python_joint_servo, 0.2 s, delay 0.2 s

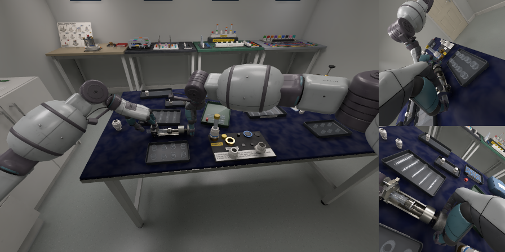R joints 124 30 -98 94 69 -74 68, 794 -26 31, -28 -1 -96, 96 0 -28, 37, tips 21 18 153, 21 97 155, 9 55 85. L joints 80 45 -37 99 90 -73 -59, 769 180 60, 27 -12 -96, -1 99 -13, 17, tips 21 -32 153, 23 -84 154, 9 -55 93. Torso joints 306. Base. Head -1 40. Camera 252 -3 506, 76 -2 -64, -2 -100 0
right.servo_j([2.159, 0.530, -1.703, 1.647, 1.200, -1.287, 1.187])
right.gripper.move(0.037)
right.move_thumb(0.021, 0.018, 0.153)
right.move_index(0.021, 0.097, 0.155)
right.move_middle(0.009, 0.055, 0.085)
left.servo_j([1.405, 0.784, -0.647, 1.723, 1.562, -1.267, -1.027])
left.gripper.move(0.017)
left.move_thumb(0.021, -0.032, 0.153)
left.move_index(0.023, -0.084, 0.154)
left.move_middle(0.009, -0.055, 0.093)
torso.move(0.306)
base.move(0.000, 0.000, 0.000)
head.move(-0.023, 0.703)

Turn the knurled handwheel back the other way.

right.servo_j([2.146, 0.479, -1.675, 1.501, 1.383, -1.355, 1.048])
right.gripper.move(0.035)
right.move_thumb(0.021, 0.019, 0.153)
right.move_index(0.021, 0.096, 0.155)
right.move_middle(0.009, 0.055, 0.092)
left.servo_j([1.407, 0.776, -0.672, 1.705, 1.533, -1.277, -1.031])
left.gripper.move(0.015)
left.move_thumb(0.021, -0.031, 0.153)
left.move_index(0.025, -0.081, 0.154)
torso.move(0.305)
head.move(-0.026, 0.704)
